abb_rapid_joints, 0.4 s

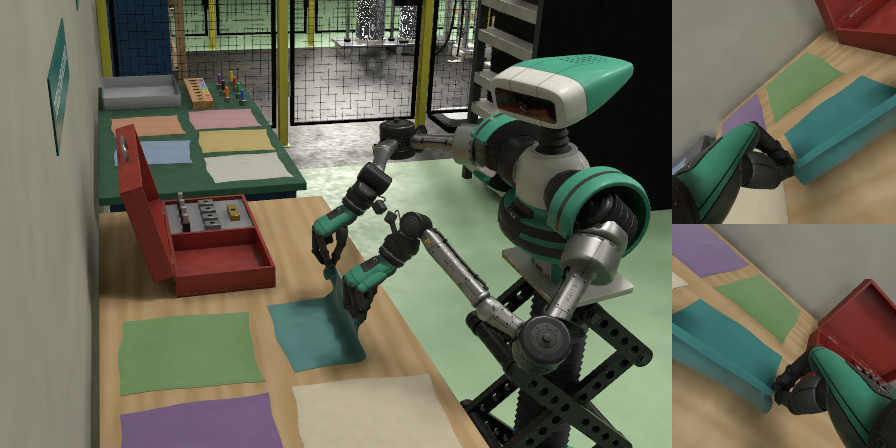R joints 89 51 -83 118 -130 79 -110, 516 -128 111, 0 -1 -100, 100 -1 0, 0, tips 13 39 125, 24 48 125, 7 50 126, -10 43 56, -22 42 51. L joints 51 33 -42 118 29 -98 49, 512 105 111, 0 -1 -100, -100 1 0, 0, tips 15 -41 125, 21 -51 126, 6 -47 125, -10 -43 56, -22 -42 51. Torso joints 229. Base. Camera 952 1464 951, -25 -88 -41, -96 26 2
T_ROB_R: MoveAbsJ [88.6,51.2,-83.1,118.5,-130.2,78.7,-110.2], vmax, fine, tool0;
T_ROB_R: g_MoveTo 0.0;
T_ROB_R: Set_thumb [13.4,39.0,125.1];
T_ROB_R: Set_index [24.1,47.5,124.8];
T_ROB_R: Set_middle [7.2,49.5,125.8];
T_ROB_R: Set_ring [-10.0,42.9,55.8];
T_ROB_R: Set_little [-21.9,41.7,50.7];
T_ROB_L: MoveAbsJ [51.0,32.7,-41.7,118.0,28.9,-97.9,49.0], vmax, fine, tool0;
T_ROB_L: g_MoveTo 0.0;
T_ROB_L: Set_thumb [15.1,-40.5,125.1];
T_ROB_L: Set_index [21.1,-51.0,125.8];
T_ROB_L: Set_middle [5.9,-47.4,124.5];
T_ROB_L: Set_ring [-10.4,-43.2,55.6];
T_ROB_L: Set_little [-22.0,-41.6,50.9];
Set_torso [229.2];
Set_base [0.0,0.0,0.0];

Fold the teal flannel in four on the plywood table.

T_ROB_R: MoveAbsJ [90.2,49.6,-81.9,114.4,-127.9,78.6,-113.2], vmax, fine, tool0;
T_ROB_R: Set_thumb [18.7,70.8,110.5];
T_ROB_R: Set_index [18.6,33.0,117.9];
T_ROB_R: Set_middle [4.3,35.4,117.6];
T_ROB_R: Set_ring [-10.1,43.2,55.7];
T_ROB_R: Set_little [-21.4,41.5,50.9];
T_ROB_L: MoveAbsJ [54.1,31.0,-41.1,114.1,29.9,-97.9,47.0], vmax, fine, tool0;
T_ROB_L: g_MoveTo 0.4;
T_ROB_L: Set_thumb [18.4,-72.2,109.5];
T_ROB_L: Set_index [19.4,-34.4,118.4];
T_ROB_L: Set_middle [4.7,-35.8,117.8];
T_ROB_L: Set_ring [-10.7,-42.9,55.6];
T_ROB_L: Set_little [-21.5,-41.5,51.2];
Set_base [0.0,0.2,0.0];
